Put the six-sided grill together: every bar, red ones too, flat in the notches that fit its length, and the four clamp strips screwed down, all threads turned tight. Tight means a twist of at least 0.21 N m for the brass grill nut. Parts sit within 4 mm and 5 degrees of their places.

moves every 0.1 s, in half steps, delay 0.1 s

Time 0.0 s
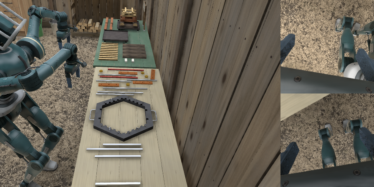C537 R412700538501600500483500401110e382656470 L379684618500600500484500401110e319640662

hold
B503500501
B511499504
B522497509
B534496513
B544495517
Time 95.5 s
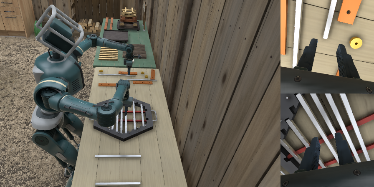C537 R490738511501600501403500525033e474676440 L492747650500600500507500400036e417685660

R543510405498560500500
R543512405498560500500
R544514403498560500500
R544516403500560500500
R543516405500558500500
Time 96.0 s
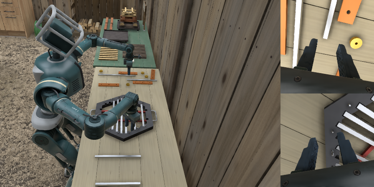C537 R502741484500600500433500574036e463678422 L492747649500600500507500400036e417685660

R543516405498558500500e468502467
R541518410498558500500e476502476
R538518414500554500500e481506481
R532516428500546500500e485506486
R525512445498534500500
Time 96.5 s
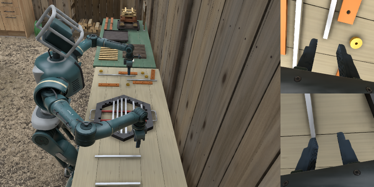C537 R513746459500600501480499598036e455680414 L492747649500600500507500400036e417685660

R516508465498522498500
R507504485
hold
hold
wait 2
L520506501500500500464
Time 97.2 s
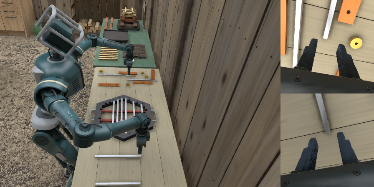C537 R516747453500600500494500600036e454681412 L492747650500600500507500400036e417685660

L543514503
L562522506
L572524506
L574524506
L574524508
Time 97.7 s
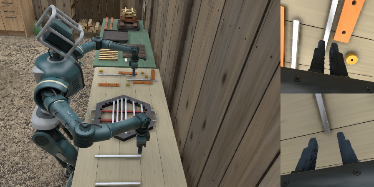C537 R516747453500600500494500600036e454681412 L504751651499600500507500400006e429688655

L570524508
L560522506
L535526502502500500500
L511532502
L500528502
